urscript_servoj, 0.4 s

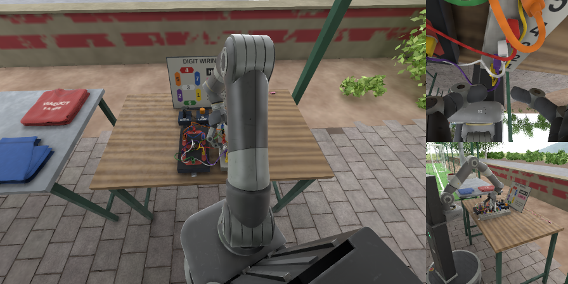R joints 24 36 8 101 -42 105 58, 401 -135 912, -68 10 -72, -18 -98 3, 34, tips 0 -27 158, 30 124 157, 0 31 160, -30 123 158. Torso joints 697. Base. Head -26 53. Camera 7 124 1558, 54 -26 -80, -44 -90 0
servoj([0.4124, 0.6299, 0.1458, 1.7687, -0.7405, 1.8344, 1.0048])
rq_move(198)
set_thumb([0.000, -0.027, 0.158])
set_index([0.030, 0.124, 0.157])
set_middle([0.000, 0.031, 0.160])
set_ring([-0.030, 0.123, 0.158])
set_torso([0.697])
set_base([0.000, 0.000, 0.0000])
set_head([-0.4504, 0.9214])

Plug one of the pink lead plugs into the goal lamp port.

servoj([0.4173, 0.4674, 0.1664, 1.7738, -0.8358, 2.0686, 0.8712])
rq_move(214)
set_thumb([0.000, -0.026, 0.158])
set_middle([0.000, 0.023, 0.160])
set_ring([-0.030, 0.126, 0.156])
set_base([0.000, 0.000, -0.0002])
